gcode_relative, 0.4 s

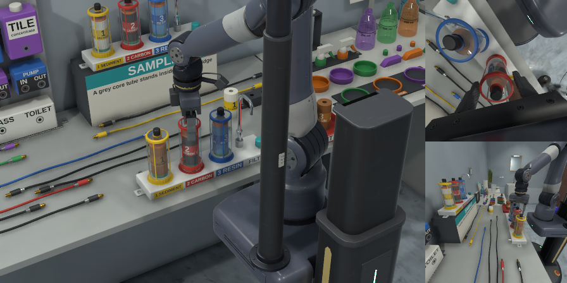R 338 125 949, 0 0 -100, -93 38 0, 67. Base. Camera -965 821 1949, 70 -41 -58, -52 -86 -2

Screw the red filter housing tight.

G91 G1 X0.3 Y0.4 Z-0.1 A0.0 B0.1 C32.5 S26.9
